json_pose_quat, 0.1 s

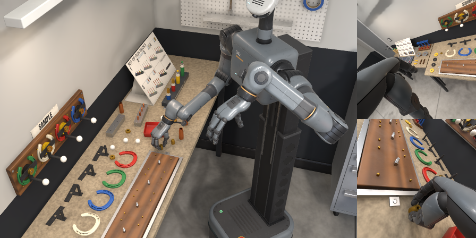R 479 -209 883, 0 0 -100, 99 12 0, 11, tips 17 32 123, 25 60 124, 6 59 124, -13 40 62. L 472 381 1430, 0 0 -100, -100 0 0, 96, tips 17 13 122, 29 -106 123, 6 -107 125, -18 -107 121. Base. Camera 1051 1259 2318, -33 -71 -63, -90 44 -3
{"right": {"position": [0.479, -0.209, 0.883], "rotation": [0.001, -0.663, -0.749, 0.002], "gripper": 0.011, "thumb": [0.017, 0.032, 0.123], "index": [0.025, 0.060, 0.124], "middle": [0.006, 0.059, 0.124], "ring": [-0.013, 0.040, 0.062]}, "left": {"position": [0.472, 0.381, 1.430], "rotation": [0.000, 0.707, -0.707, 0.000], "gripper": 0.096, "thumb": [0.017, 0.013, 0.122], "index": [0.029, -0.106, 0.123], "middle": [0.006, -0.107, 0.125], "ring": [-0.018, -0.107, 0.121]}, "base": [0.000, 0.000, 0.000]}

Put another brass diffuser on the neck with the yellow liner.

{"right": {"position": [0.477, -0.213, 0.902], "rotation": [0.001, -0.682, -0.731, 0.002], "gripper": 0.000, "thumb": [0.018, 0.041, 0.121], "index": [0.025, 0.055, 0.123], "middle": [0.006, 0.053, 0.123], "ring": [-0.013, 0.040, 0.059]}}
